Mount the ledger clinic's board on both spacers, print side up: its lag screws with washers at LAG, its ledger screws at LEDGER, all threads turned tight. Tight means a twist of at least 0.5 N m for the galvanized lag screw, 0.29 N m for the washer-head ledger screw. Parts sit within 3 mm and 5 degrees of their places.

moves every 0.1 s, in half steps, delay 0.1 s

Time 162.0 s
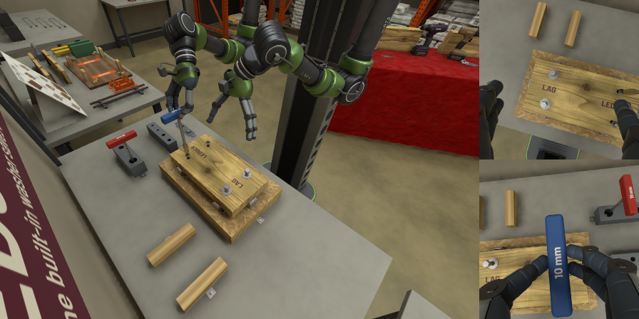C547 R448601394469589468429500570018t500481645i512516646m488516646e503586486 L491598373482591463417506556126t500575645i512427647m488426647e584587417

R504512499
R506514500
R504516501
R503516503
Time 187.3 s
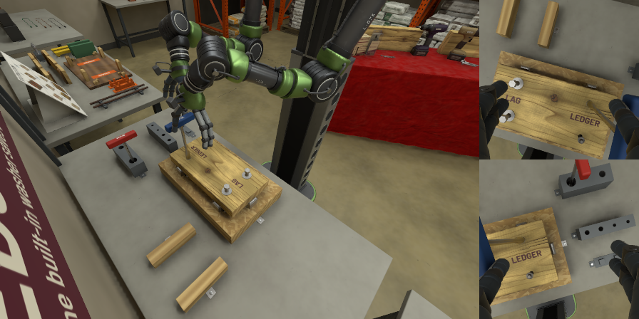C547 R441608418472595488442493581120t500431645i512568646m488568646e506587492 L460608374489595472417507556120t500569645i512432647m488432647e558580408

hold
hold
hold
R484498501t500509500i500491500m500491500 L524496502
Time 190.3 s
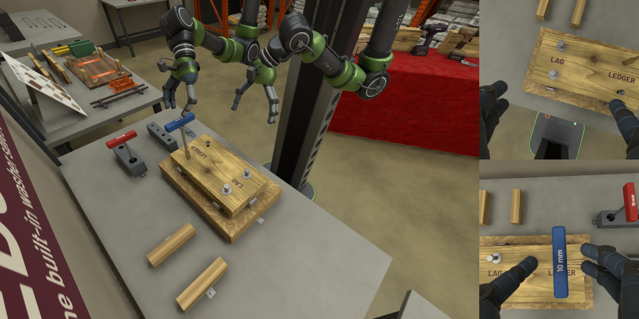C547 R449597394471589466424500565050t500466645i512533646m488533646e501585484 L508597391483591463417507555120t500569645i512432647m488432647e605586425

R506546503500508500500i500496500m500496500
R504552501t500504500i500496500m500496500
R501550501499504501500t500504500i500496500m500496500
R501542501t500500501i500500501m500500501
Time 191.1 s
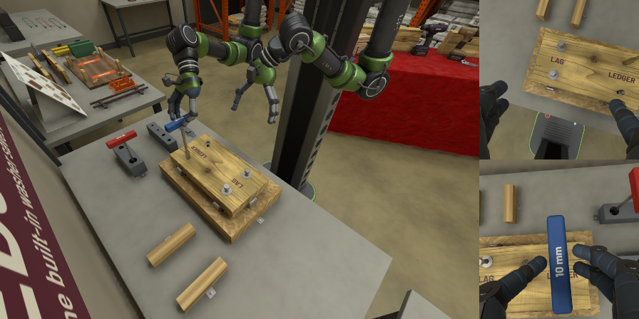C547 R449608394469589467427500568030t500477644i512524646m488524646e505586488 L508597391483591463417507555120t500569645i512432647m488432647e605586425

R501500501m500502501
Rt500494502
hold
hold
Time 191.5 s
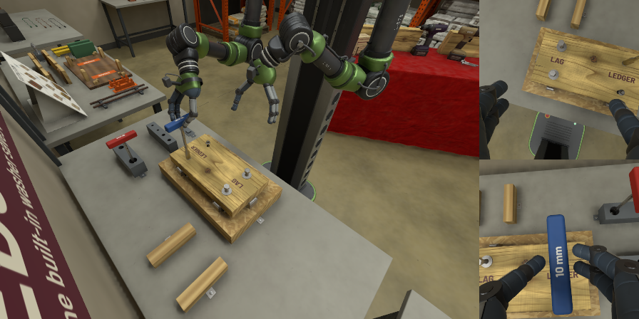C547 R449608394469589467427500568033t500474646i512524646m488524647e505586488 L508597391483591463417507555120t500569645i512432647m488432647e605586425

hold
R501498501
hold
hold
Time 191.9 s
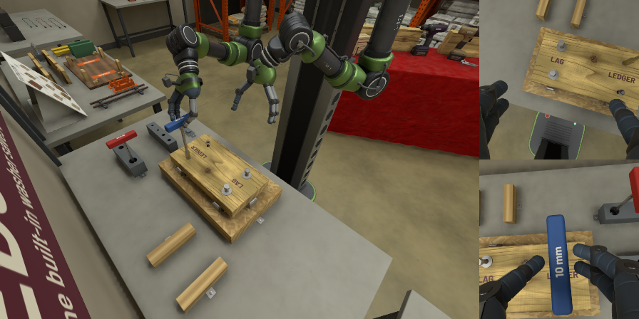C547 R449608394469589467427500568034t500474646i512524646m488525647e505586488 L508597391483591463417507555120t500569645i512432647m488432647e605586425

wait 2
Rt500506500i500495500m500495500
hold
Rt500506500i500495500m500495500
Rt500506500i500495500m500495500
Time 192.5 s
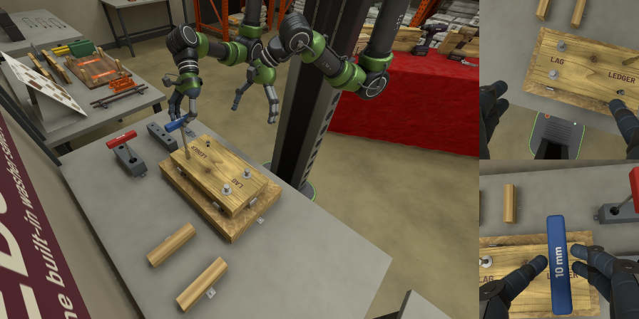C547 R449608394469589467427500568025t500479646i512521647m488521647e505586488 L508597391483591463417507555120t500569645i512432647m488432647e605586425

Rt500506500i500495500m500495500
Rt500506500i500495500m500495500
Rt500502499i500499500m500499500
Rt500506497i500496498m500496498
Rt500509496i500493497m500493497
Rt500511496i500492497m500492497
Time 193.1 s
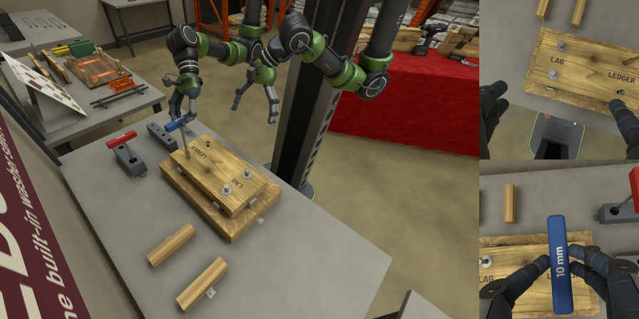C547 R449608394469589467427500568018t500483645i512518647m488518647e505586488 L508597391483591463417507555120t500569645i512432647m488432647e605586425

R501492501
R501478501
R504460504500502500500
R510436510499504499500
R527428524500508500500
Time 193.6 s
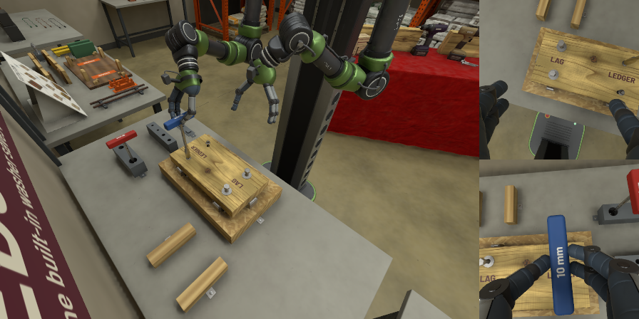C547 R449605394469589467427500568017t500483645i512518646m488518646e505586488 L508597391483591463417507555120t500569645i512432647m488432647e605586425

R552440550500516500500
R574462573500524500500
R585478584500528500500 L503498503
R581488580499528499500
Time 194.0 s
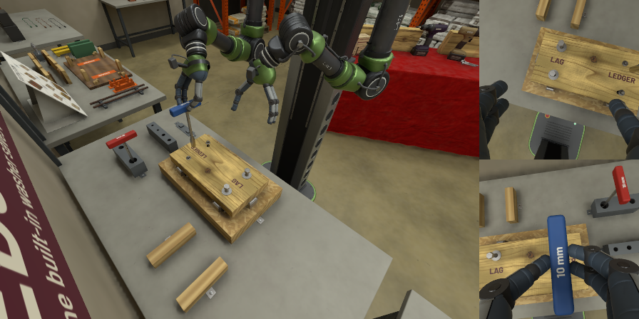C547 R456597401466589469433500574017t500483645i512518646m488518646e508587491 L508598391483591463417507555120t500569645i512432647m488432647e605586425

R564498563500522500500
R542508543
R522516523501508499500
R511518511
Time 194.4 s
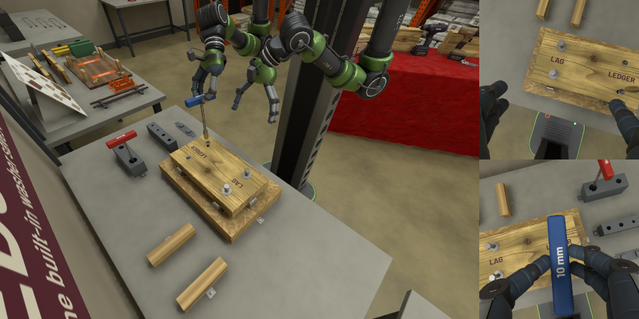C547 R466597411463589473442500581017t500483645i512518646m488518646e517587504 L508597391483591462417507555120t500569645i512432647m488432647e605586425

hold
hold
hold
hold
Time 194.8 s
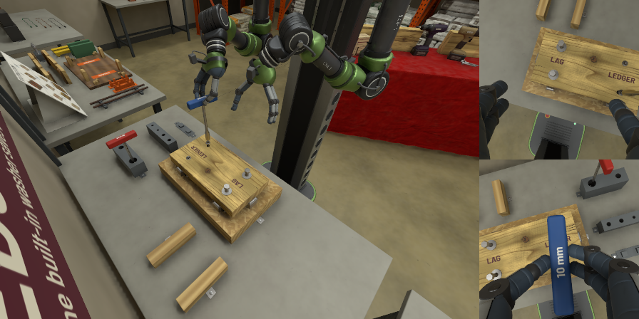C547 R466599412464589474443500582017t500483645i512518646m488518646e518587506 L508597391483591463417507555120t500569645i512432647m488432647e605586425

R500506503
R497514503
R497520503
R499518501
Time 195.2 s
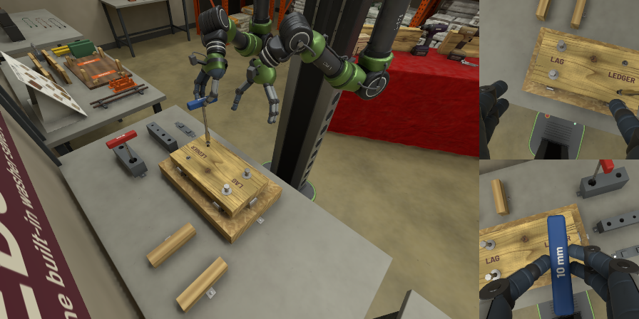C547 R466600412464589474443500582017t500483645i512518646m488518646e519587507 L508597391483591463417507555120t500569645i512432647m488432647e605586425

R501516501
R503516503
hold
hold
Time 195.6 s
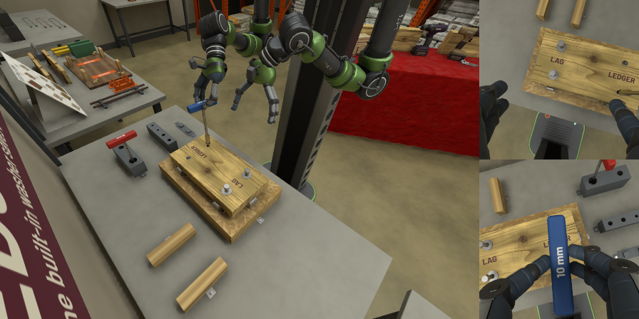C547 R466603412464589474443500582017t500483645i512518646m488518646e519586508 L508597391483591463417507555120t500569645i512432647m488432647e605586425

R501500501
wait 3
R501500501t500507497i500494498m500494498
Rt500502499i500498499m500498499
R503498503t500499500i500501500m500501500
Rt500498500i500502500m500502500
Rt500497500i500503500m500503500
R501498501t500496500i500504500m500504500
Rt500487500i500512500m500512500
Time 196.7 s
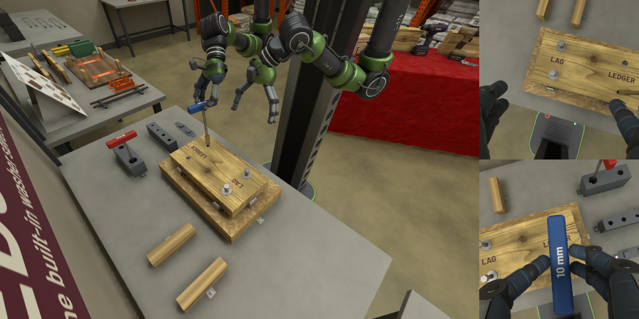C547 R466604412464589474443500582022t500481645i512520647m488520647e520586508 L508597391483591463417507555120t500569645i512432647m488432647e605586425

Rt500480500i500519500m500519500
Rt500475500i500525500m500525500
Rt500473500i500527500m500527500
Rt500472500i500528500m500528500
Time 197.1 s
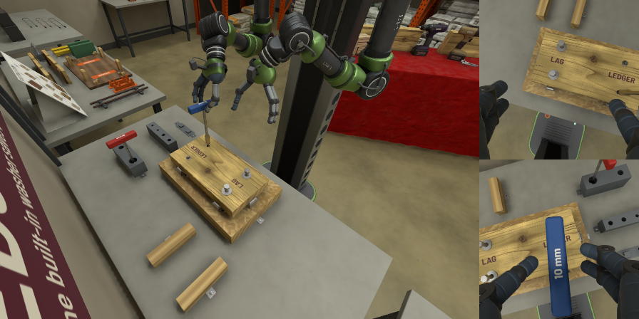C547 R466604412464589474443500582057t500462646i512537647m488537647e520586508 L508597391483591463417507555120t500569645i512432647m488432647e605586425

Rt500477499i500523499m500523499
Ri500514499m500514499
hold
hold
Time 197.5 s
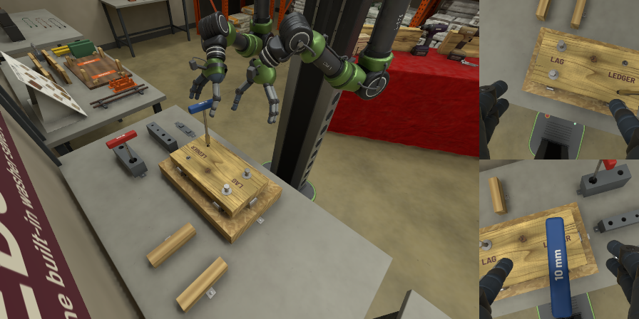C547 R466604412464589474443500582115t500433645i512566647m488566647e520586508 L508597391483591463417507555120t500569645i512432647m488432647e605586425

Rt500499500
L499498504
L484496515501500499500
R501494501 L466494531504500499500
R501476501 L439492552507500496500
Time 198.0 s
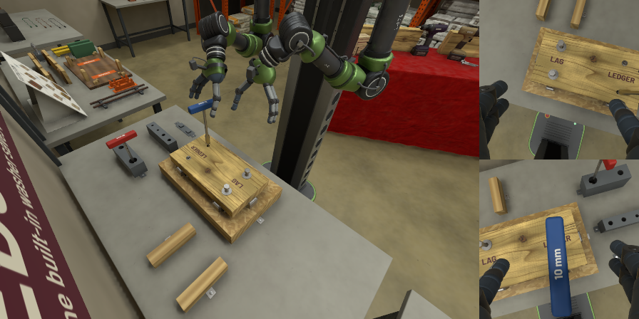C547 R466604412464589474443500582119t500431645i512567647m488567647e520586508 L507597392483591463417507555120t500569645i512432647m488432647e604586424

R497456503 L417492570510500493500
R473448510510502493500 L399488582511500492500
R449454516519502487500 L392490589513500493500
R435482519526500483500 L403506581513500493500
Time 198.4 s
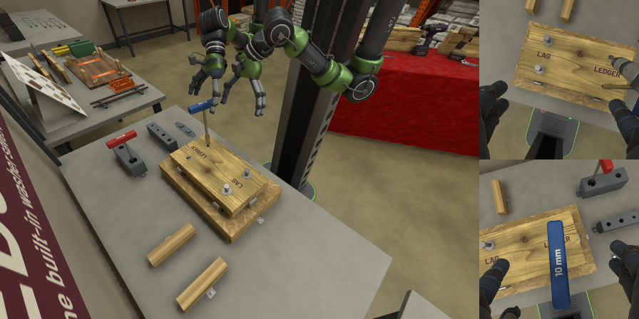C547 R465599412464590475443500582119t500431645i512567647m488567647e518587505 L496596400486593466417507555120t500569645i512432647m488432647e592587421

R438514519524500485500 L423524564
R456538515518500490500 L451540542
R474544514 L481546521
R467534524 L524536493503502500500
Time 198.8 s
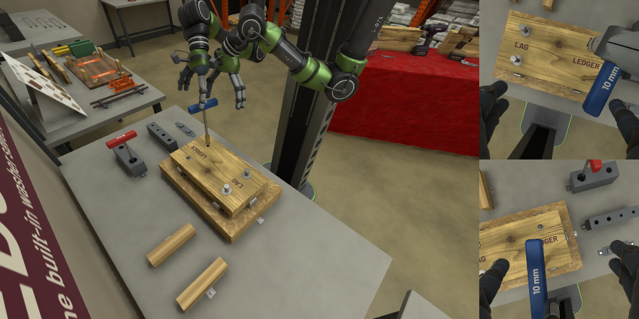C547 R456599415471595486443495582119t500431645i512567647m488567647e511587495 L483599411489595471417507555120t500569645i512432647m488432647e579586420

R451520542 L554522467
R450510566 L557508436
R465504584 L539504414500500500500
R502502593 L501502407
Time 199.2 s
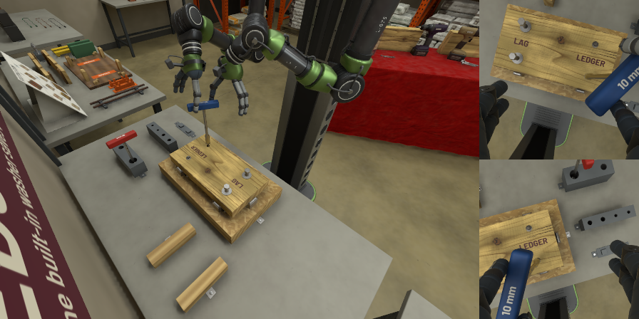C547 R449603420472595488443494582120t500431645i512567647m488567647e511587495 L487603408489595472418506556120t500570645i512432647m488432647e585587420

R536500588 L466500413
R571500564 L434498438
R590500532t500500501 L414500469
R595500488 L411500512
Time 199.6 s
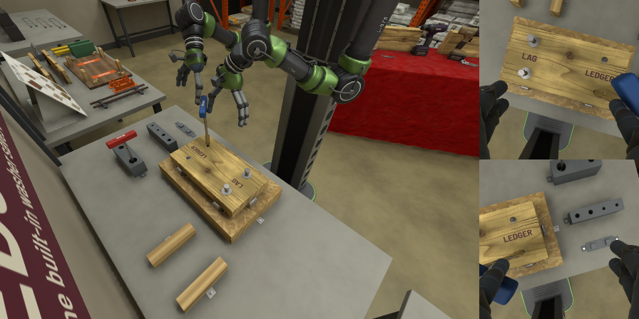C547 R452604433472595488443494582119t500431645i512567647m488567647e519587503 L485604395489596473417507556120t500569645i512432647m488432647e581586418

R581498463 L423498539
R537486481 L467484521
R489472517t500500499 L516470487
R437458528 L568458475
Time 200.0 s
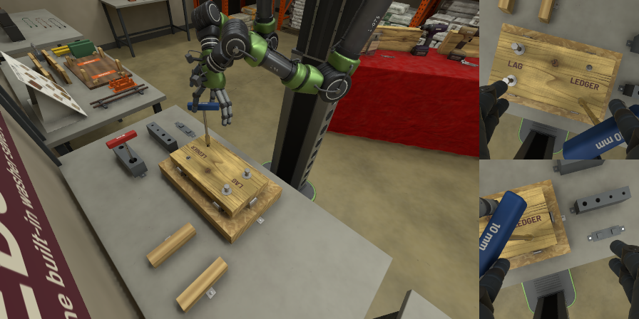C547 R464604431471595488443493582119t500431646i512567647m488567647e523586509 L473604397489595472417507556120t500569645i512432647m488432647e571585417

R408452512 L601452488
R407458468 L600460534
R429472430 L576474572
R483492405 L520494598
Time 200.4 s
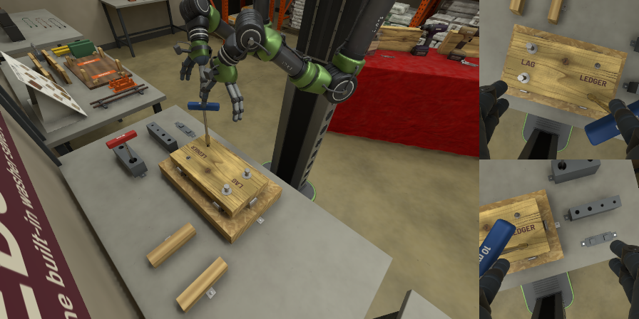C547 R453598433472595488443494582119t500431645i512567647m488567647e516587501 L484597395489595472417506556120t500569645i512432647m488432647e578586418

R529512401 L473512602
R543536424 L462536579
R526552458 L480552548
R489546500 L518548504
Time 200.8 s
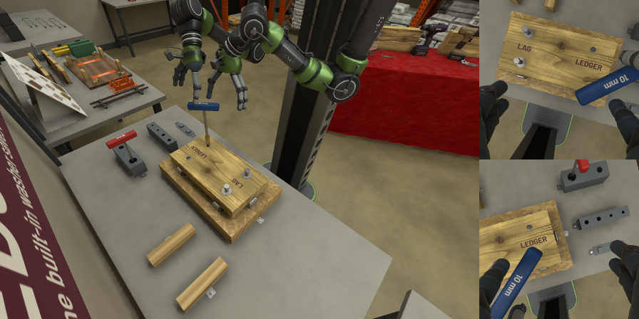C547 R452598419472595489443493582119t500431645i512567647m488567647e509587494 L484598409489595472417507556120t500569645i512432647m488432647e580586420

R460528536 L547530468
R457512567 L550512434
R475504586 L531504414
R510502591 L495502409
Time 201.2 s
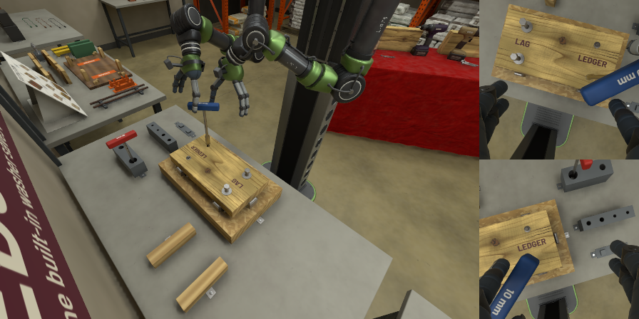C547 R449604421472595488443493582119t500431645i512567647m488567647e511587496 L488604407489595472417507556120t500569645i512432647m488432647e586587420

R543500584 L461500418
R574502559 L431500444
R592500528t500500501 L414500475
R592500485 L412500516
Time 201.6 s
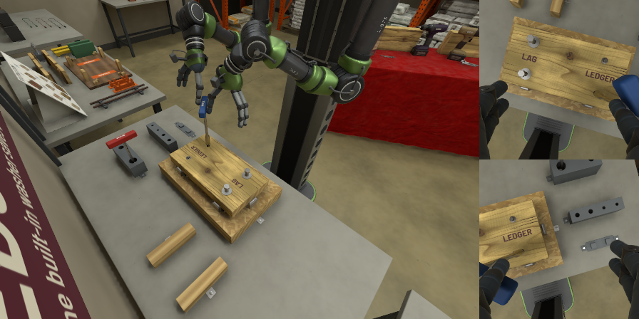C547 R452604433472595488443494582119t500431645i512567647m488567647e519587503 L484604394489596473417507556120t500569645i512432647m488432647e581586418

R578498463 L426496539
R534486483 L469484519
R486470517t500500499 L517470486
R436456526 L570458474
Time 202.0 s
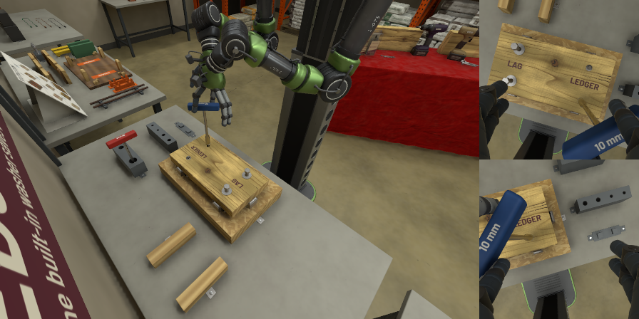C547 R464604431471595488443493582119t500431646i512567647m488567647e524586509 L473604397489595472417507556120t500569645i512432647m488432647e571585417

R408452512 L599452490
R407460468 L600460534
R429472430 L574474573
R483492405 L520494598
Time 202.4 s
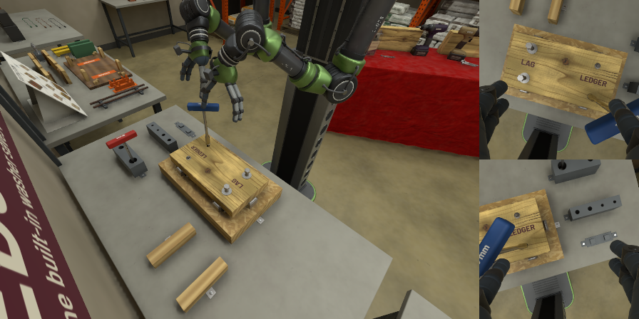C547 R453598433472595488443494582119t500431645i512567647m488567647e517587501 L484598395489595472417506556120t500569645i512432647m488432647e578586418

R529510401 L473512602
R543536424 L462536579
R525552456 L481552546
R489548500 L518548504
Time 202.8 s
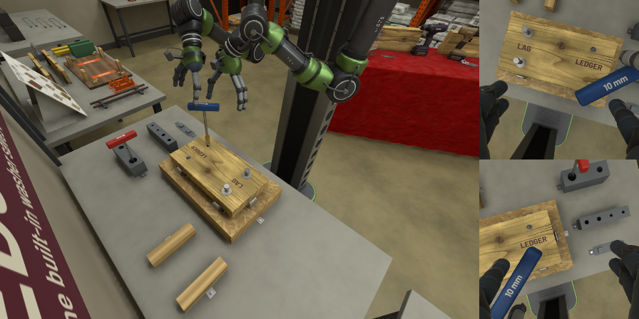C547 R452599419472595489443493582119t500431645i512567647m488567647e509587494 L484598409489595472417507556120t500569645i512432647m488432647e580586420

R460530536 L547530468
R460512567 L549512435
R475504586 L531504414
R509502592 L495502409
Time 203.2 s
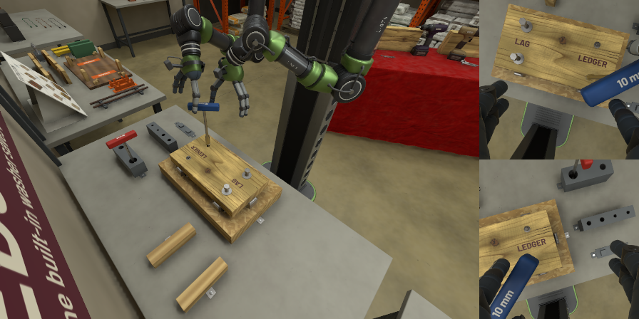C547 R449604421472595488443493582119t500431645i512567647m488567647e511587496 L488604407489595472417507556120t500569645i512432647m488432647e586587420

R543500584 L461500418
R573500557t500500501 L431500444
R592500528 L414500475
R591500487 L414500515
